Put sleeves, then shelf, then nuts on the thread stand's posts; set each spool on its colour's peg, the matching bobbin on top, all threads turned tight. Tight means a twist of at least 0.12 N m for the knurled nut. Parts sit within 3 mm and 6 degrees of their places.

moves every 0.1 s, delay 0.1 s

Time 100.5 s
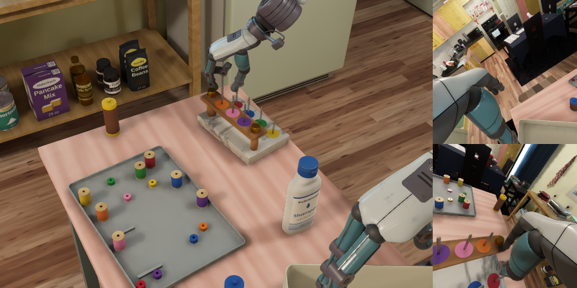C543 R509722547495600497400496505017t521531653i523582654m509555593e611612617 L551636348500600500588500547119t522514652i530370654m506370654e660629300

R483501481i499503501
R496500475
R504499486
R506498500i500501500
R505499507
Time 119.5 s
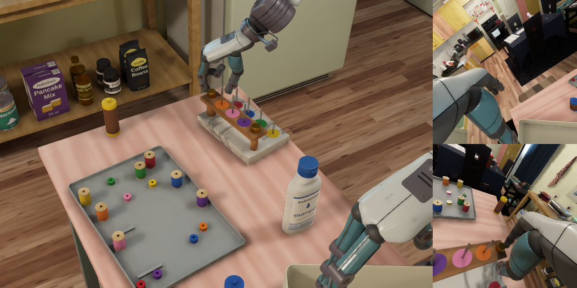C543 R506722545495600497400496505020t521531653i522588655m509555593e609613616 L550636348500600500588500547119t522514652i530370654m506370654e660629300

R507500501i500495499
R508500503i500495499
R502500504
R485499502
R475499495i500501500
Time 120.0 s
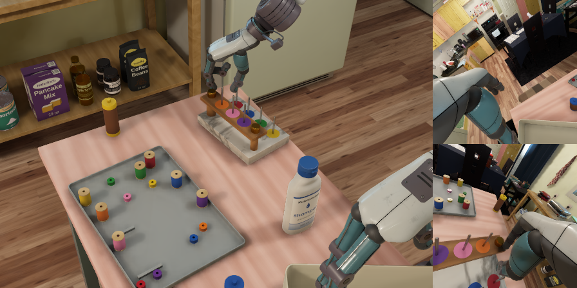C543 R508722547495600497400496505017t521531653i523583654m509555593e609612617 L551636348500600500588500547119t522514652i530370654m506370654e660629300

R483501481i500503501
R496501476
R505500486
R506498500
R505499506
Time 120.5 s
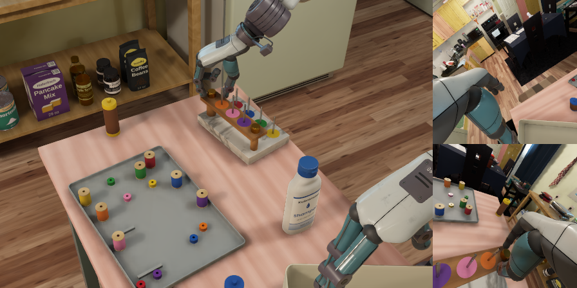C543 R503722540496600497400496504020t520529653i523585655m509555593e604617615 L550637348501600500588500547119t522514652i530370654m506370654e660629300

R502500508
R501501508i499498499
R502501508i499497499
R505500506i500497499
R506499505i500497499
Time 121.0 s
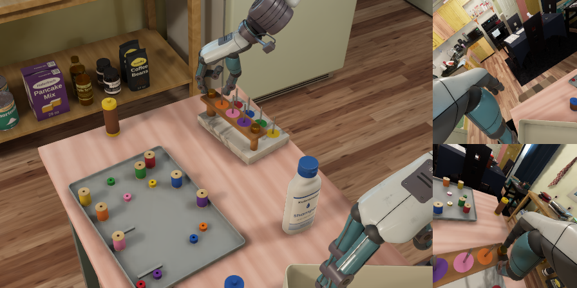C543 R504722543496600497400496505020t521531653i522587655m509555593e606614616 L550637348500600500588500547119t522514652i530370654m506370654e660629300

R506500505
R506500504i500495499
R507500502
R508499501
R508500503i500495499
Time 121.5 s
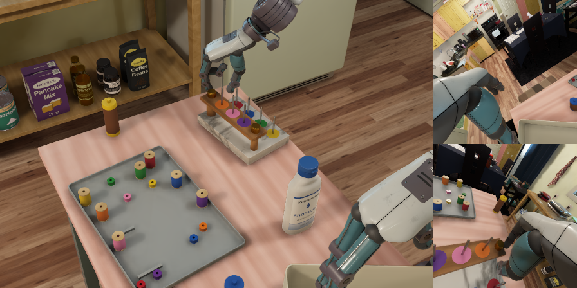C543 R507722546495600497400496505020t521531653i522587655m509555593e609611616 L550636348500600500588500547119t522514652i530370654m506370654e660629300

R502500503
R485500502i500497500
R475500495i500502501
R482501481
R496500476i500502500
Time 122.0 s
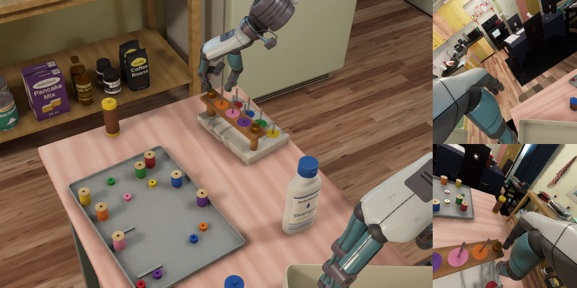C543 R502722545496600497400496505018t521531653i523584655m509555593e605615615 L551636348500600500588500547119t522514652i530370654m506370654e660629300

R504499487
R507498500
R505499506
R502500507e505499502
R501501508
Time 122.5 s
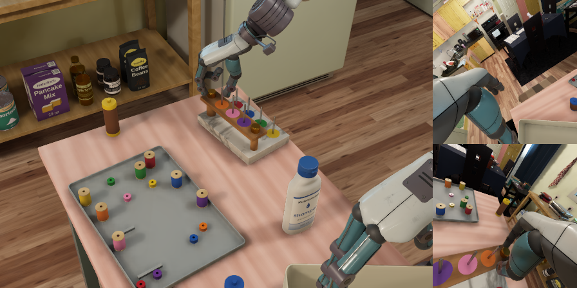C543 R504722541495600497400496504021t521530653i523588655m509555593e606615616 L551636348500600500588500547119t522514652i530370654m506370654e660629300

R503500508
R505500507i499497500
R505499505i500496500
R506500504i500496500
R506500503i500495499
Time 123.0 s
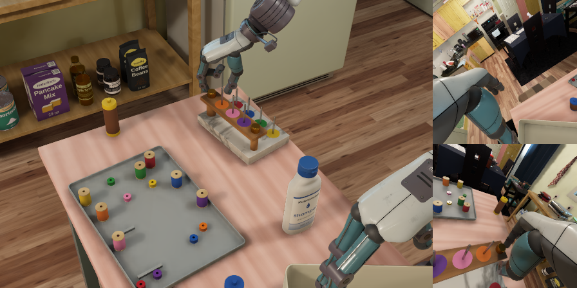C543 R505722544495600497400496505020t521531653i522588655m509555593e608614616 L550636348500600500588500547119t522514652i530370654m506370654e660629300

R507500502
R508500502i500494499
R509500503
R502500503i500495499
R485499502
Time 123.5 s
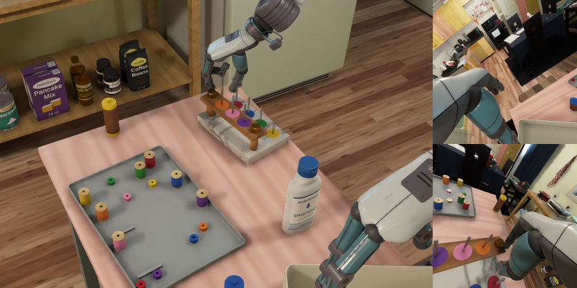C543 R508722546495600497400496505018t521531653i523585655m509555593e610611617 L550636348500600500588500547119t522514652i530370654m506370654e660629300

R475500495i500502500
R482501481
R495501476i500503501
R505500487
R507499500
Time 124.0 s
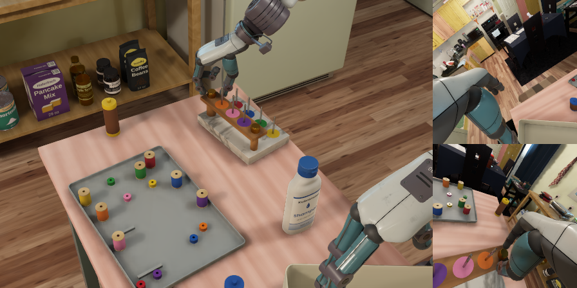C543 R502722540496600497400496504019t520530653i523585655m509555593e604617615 L550637348501600500588500547119t522514652i530370654m506370654e660629300

R505499506
R502500508
R502501508i499498499
R503501508i499497499
R504500506i500497499
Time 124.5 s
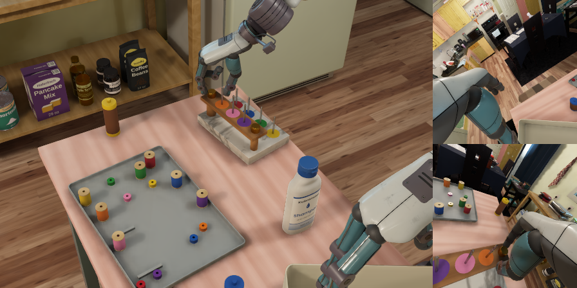C543 R504722542495600497400496504020t521531653i523588655m509555593e606615616 L550636348500600500588500547119t522514652i530370654m506370654e660629300

R505499505i500496499
R506499504
R507500504i500495499
R507500502
R508500501i500495499
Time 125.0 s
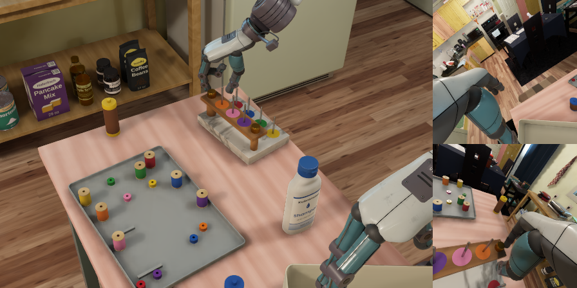C543 R506722545496600497400496505020t521531653i522588655m509555593e608612616 L550636348500600500588500547119t522514652i530370654m506370654e660629300

R508500503i500495499
R507499504
Ri500497500
R501500501i500502501
hold
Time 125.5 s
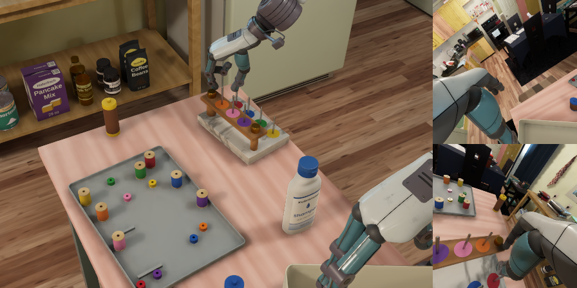C543 R509722547495600497400496505017t521531653i523582654m509555593e611610617 L551636348500600500588500547119t522514652i530370654m506370654e660629300

Ri500503500
R494500500
R481499499
R474500494
R483501481
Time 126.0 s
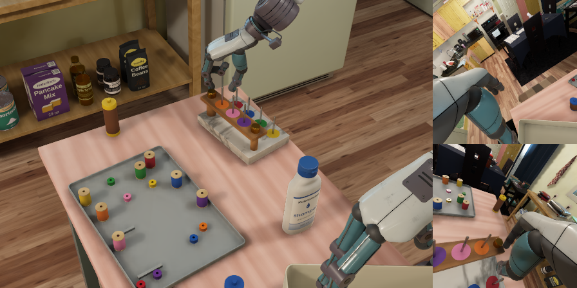C543 R505722546496600497400496505019t521531653i523586654m509555593e607613616 L551636348500600500588500547119t522514652i530370654m506370654e660629300

R496501475
R504499486
R506498500
R505499506
R502500507
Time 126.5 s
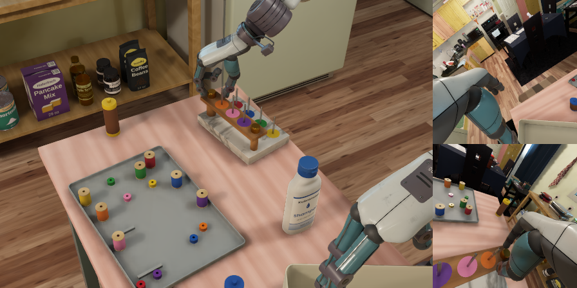C543 R503722540495600497400496504020t521530653i523587655m509555593e605615615 L551636348500600500588500547119t522514652i530370654m506370654e660628300

R501501508
R502500508i499497500
R504500506
R506499505i500497500
R506500504
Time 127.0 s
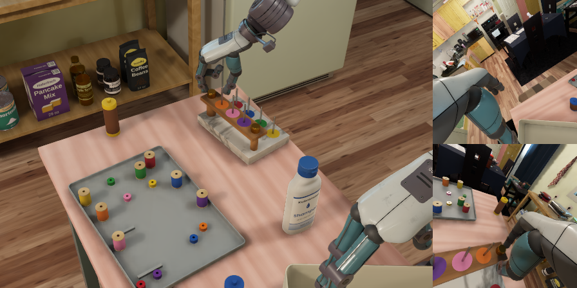C543 R504722544496600497400496505020t521531653i522587655m509555593e607613616 L550636348500600500588500547119t522514652i530370654m506370654e660629300

R507500504i500496500
R507500502i500495500
R508500502
R508500503i500495499
R507500503e507498502
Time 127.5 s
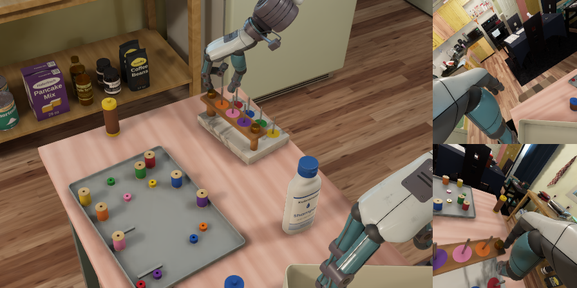C543 R508722546495600497400496505019t521531653i522585656m509555593e610610616 L550636348500600500588500547119t522514652i530370654m506370654e660629300

hold
R501500501i500502500
Ri500503500
hold
R500498500t500501500i500499500
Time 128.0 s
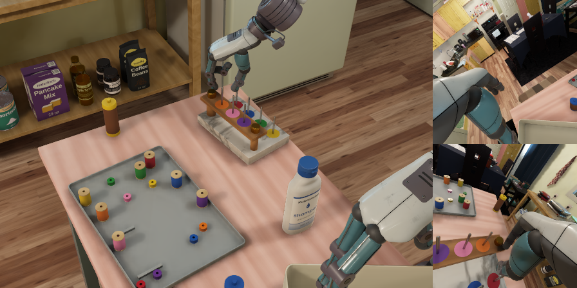C543 R509722547495600497400496505018t521531653i523585655m509555593e611610617 L551636348500600500588500547119t522514652i530370654m506370654e660629300

R500492500t500505499i500495499m500500499
R499488499500497500500t500501500i499500500m499500500
R496488497501491499500i500501500
R493491496502486498500t500499500m500500501
R490494495502484498500
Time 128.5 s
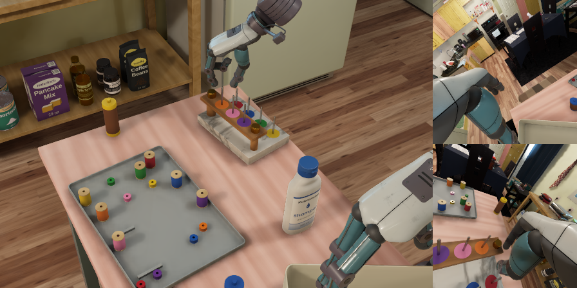C543 R509718546496600497400496499016t521533653i523583655m508555592e612608617 L551636348500600500588500547119t522514652i530370654m506370654e660629300

R488497493501483498500
R487499492501483498500
R488499492501484498500
R489498493501486499500
R491498495501489500500
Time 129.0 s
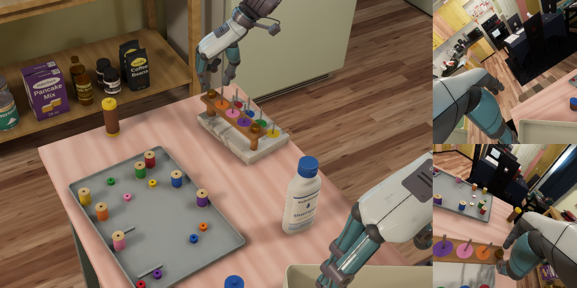C543 R503716542500600500406500467016t521532653i523584655m509555593e606606614 L550636348500600500588500547119t522514652i530370654m506370654e660629300

R495499497
hold
hold
hold
Rt500497501i500504501m500500503
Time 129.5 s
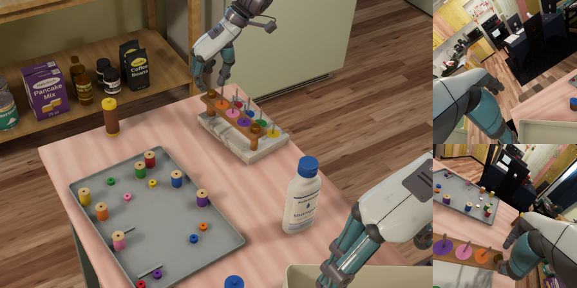C543 R501716541500600501408500461016t521532653i523584655m509555593e605607614 L551636348500600500588500547119t522514652i530370654m506370654e660629300

Rt500486503i500518503m499503521
Rt500470502i505528503m497527548
Rt500465499i506530500m496559554
Rt500468496i507526496m501568536
Ri507517496m503548512
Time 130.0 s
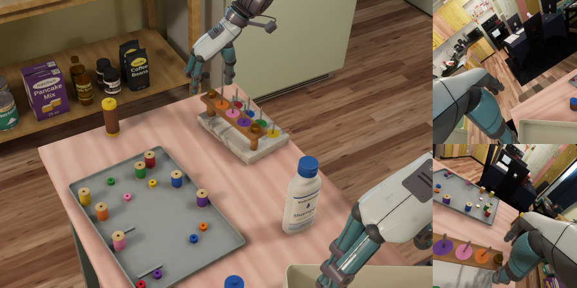C543 R501716541500600501408500461071t521505655i527612658m506580643e605607614 L551636348500600500588500547119t522514652i530370654m506370654e660629300

Rm504522501
Ri503504499m502508499
hold
Rm500501500
hold
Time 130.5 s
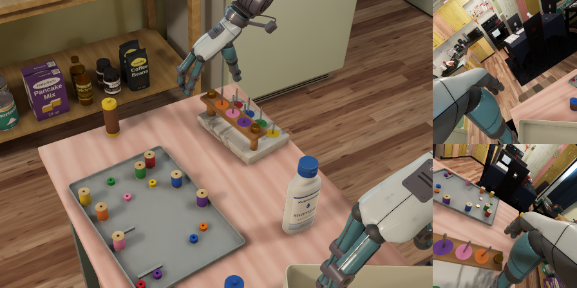C543 R501716541500600501408500461119t521486652i534630654m509630654e605607614 L551636348500600500588500547119t522514652i530370654m506370654e660629300

Rt500505501i500499500m500498500
R500501500500496500500t500509501i500496501m500495500e499503500
R500502500500492499500t500511501i500493501m500492500
R500502500500489499500t500511500i500491500m500490500
R500502500500488500500t500510500i500490500m500489500
R500502500500487500500t500510500i500490500m500489500
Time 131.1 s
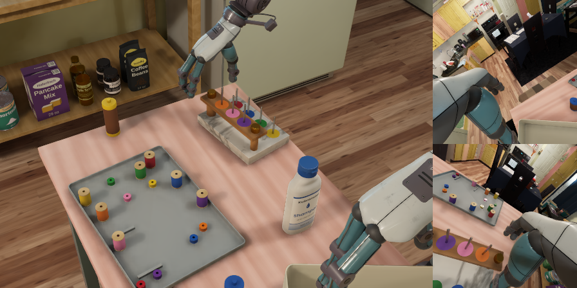C543 R501717541501600501412501452103t522498653i534622655m509622654e604607613 L551636348500600500588500547119t522514652i530370654m506370654e660629300

R500502501500486500500t500511500i500490500m500489500
R500502500500485500500t500511500i500489500m500489500
R500502500500484500500t500511500i500489500m500489500
R500502500500484499500t500511500i500489500m500490500
R499502501500484499500t500509500i500489500m500490500
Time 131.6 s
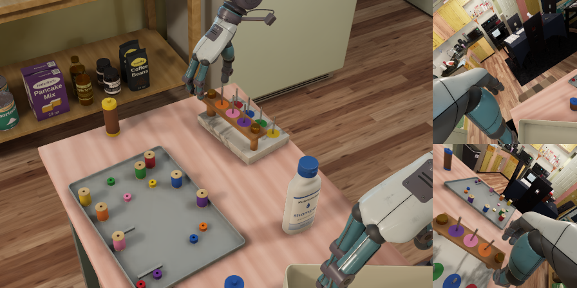C543 R501718541500600501430500429066t521516653i534603655m509602654e604612614 L551636348500600500588500547119t522514652i530370654m506370654e660629300

R499502500500484500500t500508500i500489500m500489500
R500502500500484500500t500508500i500490500m500489500
R500502500500484500500t500504500i500498500m500494500
R500502499500485500500i500498500m500499500
R500502500500486500500t500498500m500499500
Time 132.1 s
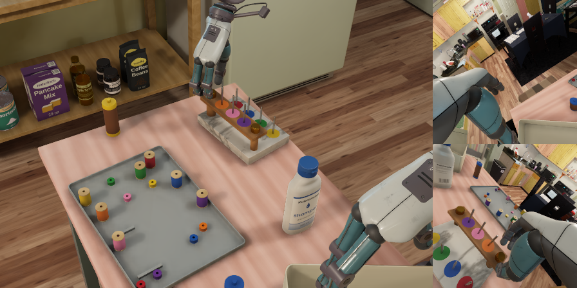C543 R501718541500600500451500413041t521527653i534590655m509588654e602618614 L551636348500600500588500547119t522514652i530370654m506370654e660629300

R500502500500486499500t500501500i500495500m500496500
R500502501500486499500t500501500i500499500m500499500
R500502501500488499500t500505499i500498499m500499499
R500503500500491500500t500501500i500499500m500499500
R499503500500494500500t500503500i500497500
